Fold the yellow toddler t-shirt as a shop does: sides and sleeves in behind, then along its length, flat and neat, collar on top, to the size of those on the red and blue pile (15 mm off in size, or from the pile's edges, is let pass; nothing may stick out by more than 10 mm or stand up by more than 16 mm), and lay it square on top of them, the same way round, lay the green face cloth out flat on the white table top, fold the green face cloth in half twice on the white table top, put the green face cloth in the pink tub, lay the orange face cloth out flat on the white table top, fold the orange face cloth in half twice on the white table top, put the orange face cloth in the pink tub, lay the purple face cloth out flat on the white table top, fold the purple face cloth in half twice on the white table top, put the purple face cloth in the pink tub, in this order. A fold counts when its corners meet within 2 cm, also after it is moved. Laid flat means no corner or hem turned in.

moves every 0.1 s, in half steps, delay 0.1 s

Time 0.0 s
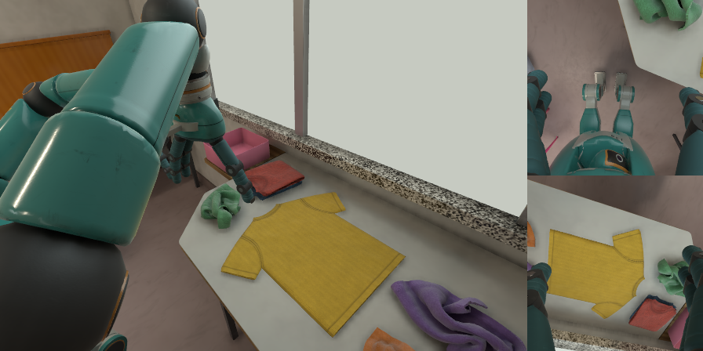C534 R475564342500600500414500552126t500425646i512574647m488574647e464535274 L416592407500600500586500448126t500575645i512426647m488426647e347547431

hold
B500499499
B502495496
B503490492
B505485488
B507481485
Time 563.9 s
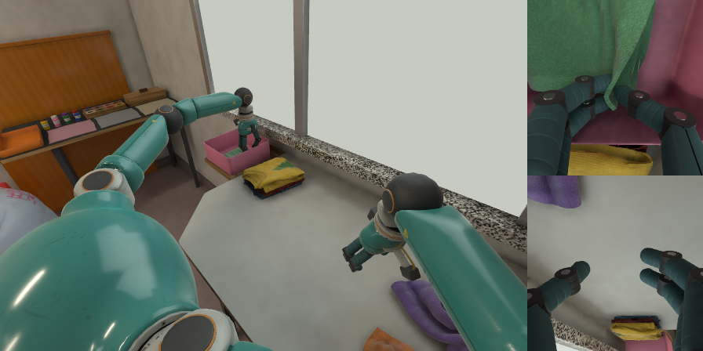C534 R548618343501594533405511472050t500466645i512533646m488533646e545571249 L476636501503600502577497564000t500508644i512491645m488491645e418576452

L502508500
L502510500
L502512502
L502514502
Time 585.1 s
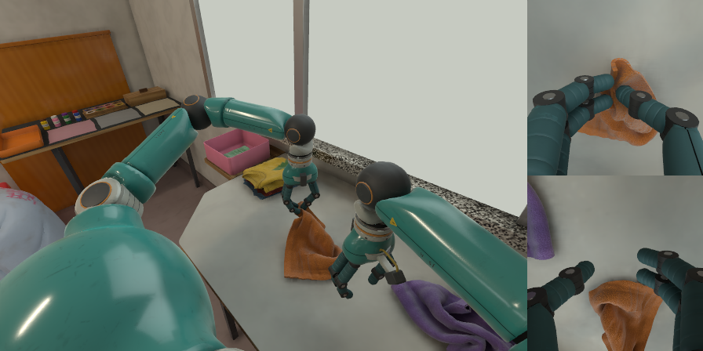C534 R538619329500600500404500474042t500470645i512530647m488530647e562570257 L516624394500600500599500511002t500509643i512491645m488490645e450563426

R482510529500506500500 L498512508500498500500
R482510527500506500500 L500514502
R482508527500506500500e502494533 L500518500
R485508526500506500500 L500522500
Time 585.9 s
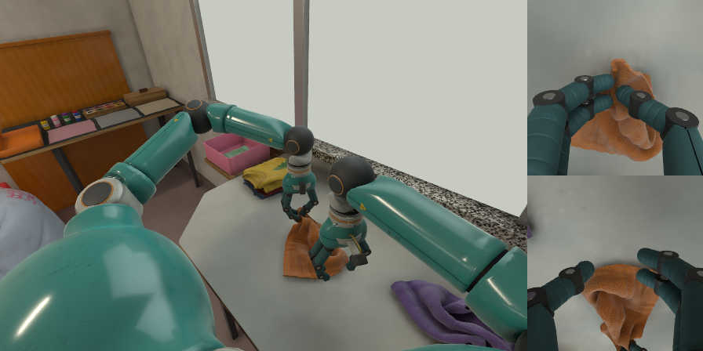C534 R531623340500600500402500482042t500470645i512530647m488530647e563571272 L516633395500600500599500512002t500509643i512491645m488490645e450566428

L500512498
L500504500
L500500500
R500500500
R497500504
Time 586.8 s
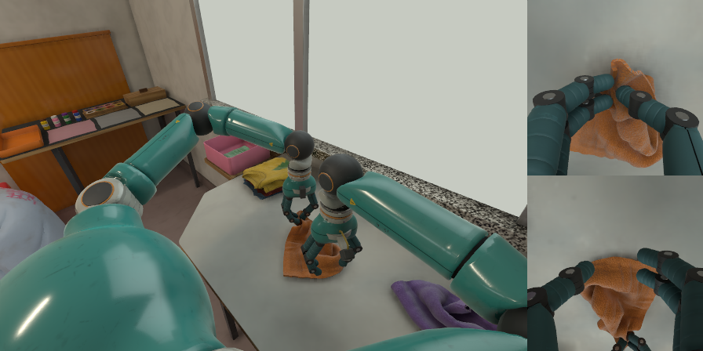C534 R527624344500600500401500486042t500470645i512530647m488530647e563571278 L516635395500600500599500512002t500509643i512491645m488490645e450568428

R457510532500512502500
R457514532500512500500
R459516531500512500500
R460520529500514500500
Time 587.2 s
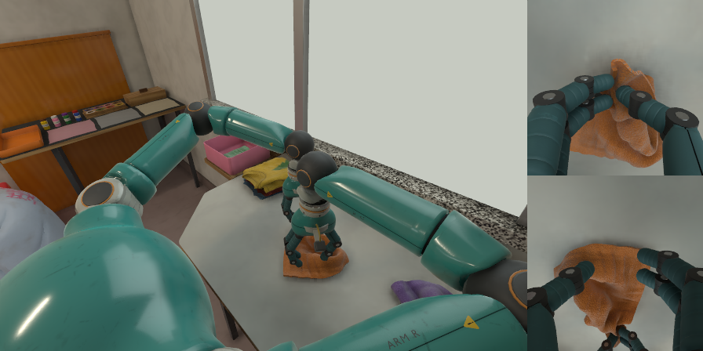C534 R518626351500600500400500495042t500470645i512530647m488530647e561571290 L516635395500600500599500512002t500509643i512491645m488490645e451568428

R464522526502514500500
R469524520502512500500
R474530517500510500500
R477536514500510502500
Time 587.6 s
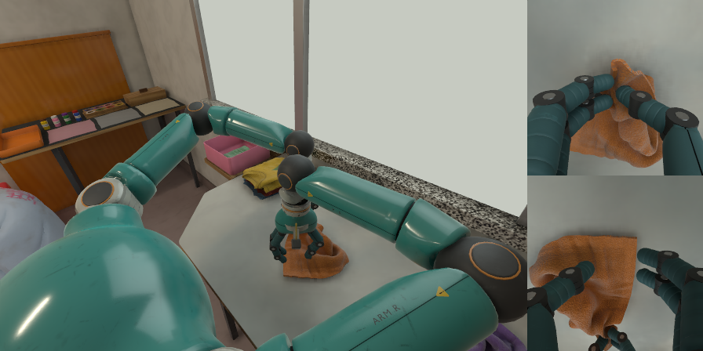C534 R510630357500600501400500505042t500470645i512530647m488530647e559573299 L516635395500600500599500512002t500509643i512491645m488490645e451568428

R482538511500508502500
R487534506500506500500e495508515
R493518503e496500507
R498504502e500502502
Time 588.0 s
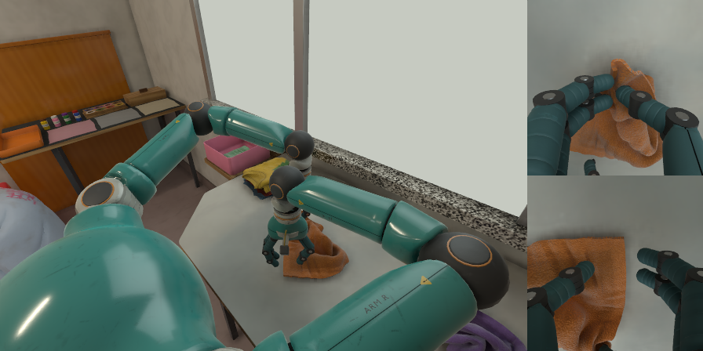C534 R505638359500600500401500511042t500470645i512530647m488530647e557576304 L516635395500600500599500512002t500509643i512491645m488490645e450568428

hold
hold
R502504500
R502510500
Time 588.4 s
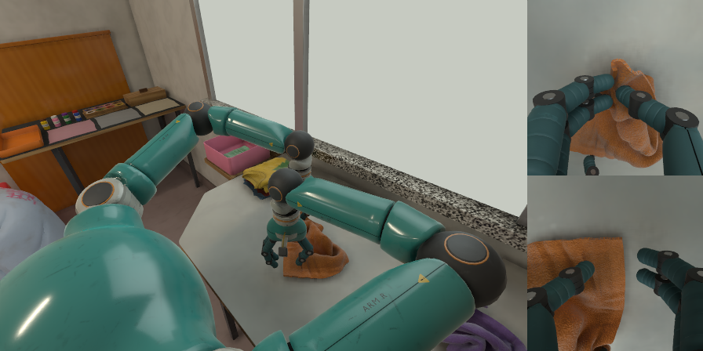C534 R505639359500600501401500511042t500470645i512530647m488530647e557577305 L516635395500600500599500512002t500509643i512491645m488490645e450568428

R504514503
R503516505
R503518505
R502518502
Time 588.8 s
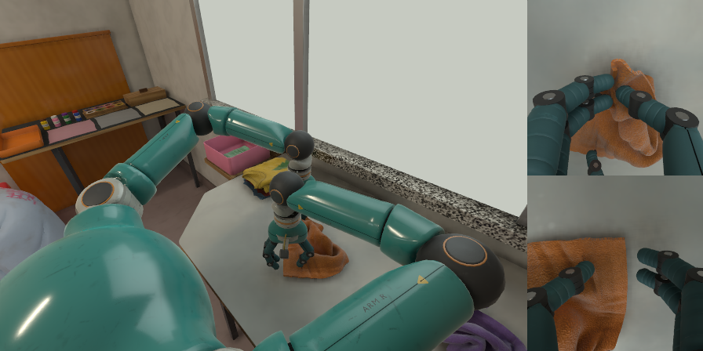C534 R506642360500600501401500511042t500470645i512530647m488530647e558578305 L516635395500600500599500512002t500509643i512491645m488490645e450568428

R502514502
R504510503
R502506502
Rt500499500
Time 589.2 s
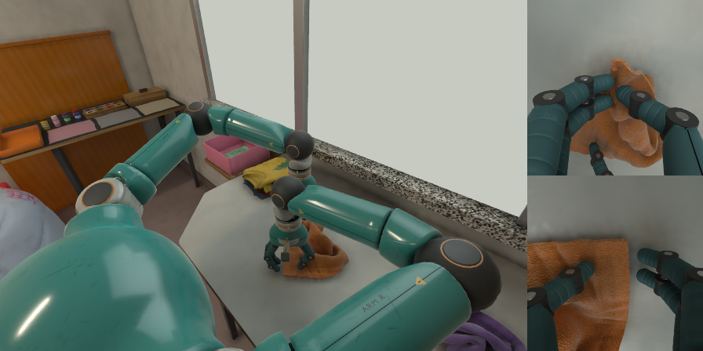C534 R506645360500600501401500511042t500470645i512530647m488530647e558580305 L516635395500600500599500512002t500509643i512491645m488490645e450568428

hold
hold
R504500499t500501500i500499500m500499500
R506500499t500505499i500497499m500496499
R506502499t500505500i500495500m500495500
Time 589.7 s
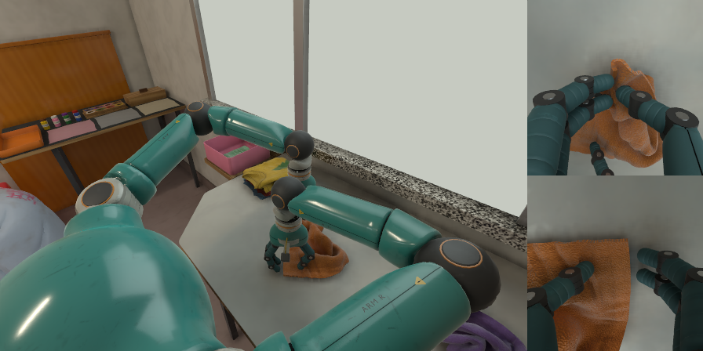C534 R507645360500600501401500511042t500470645i512530647m488529647e558581305 L516635395500600500599500512002t500509643i512491645m488490645e450568428

R506502499t500504500
R506500499t500504501i500496501m500496501
R506500499t500504500i500496500m500496500
R509500498t500504500i500495500m500495500
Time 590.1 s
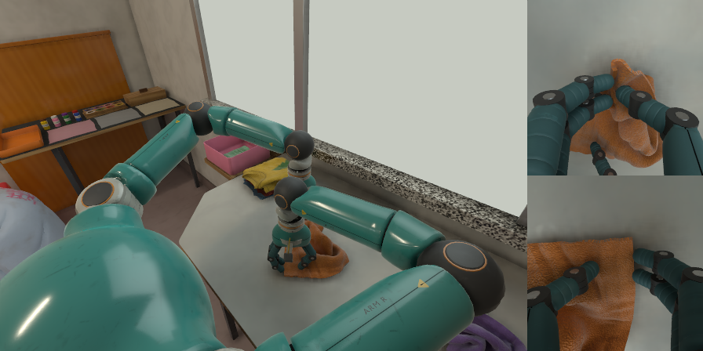C534 R508645360500600501401500511032t500476645i512525647m488525647e558581304 L516635395500600500599500512002t500509643i512491645m488490645e450568428

R509500498t500505500i500495500m500495500
R506502499t500504500i500495500m500495500
R506502499t500504500i500492500m500495500
R506500499t500504500i500495500m500495500
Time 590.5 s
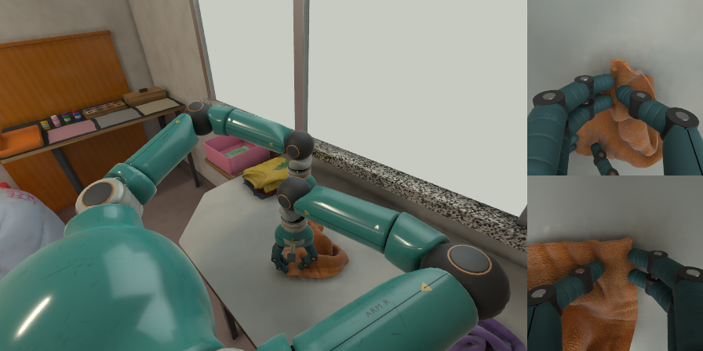C534 R510645360500600501401500511022t500481645i512520647m488519647e559581303 L516635395500600500599500512002t500509643i512491645m488490645e450568428

R506500499t500504500i500495500m500495500
Rt500504501i500495500m500495500
Rt500501499i500498499m500498499
Rt500505498i500495498m500495498
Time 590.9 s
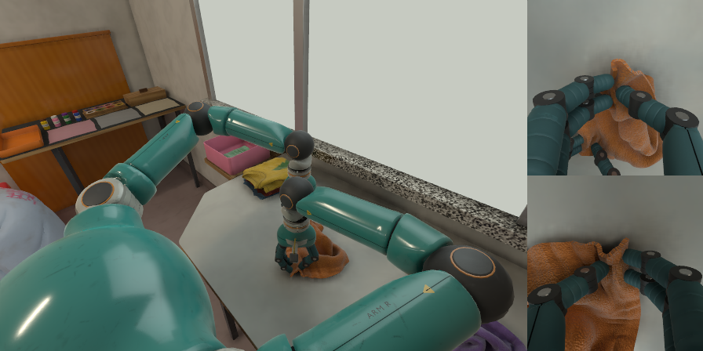C534 R511645360500600501401500511011t500486645i512514647m488514647e559581302 L516635395500600500599500512002t500509643i512491645m488490645e450568428

Rt500509496i500492497m500492497
Rt500509497
hold
hold
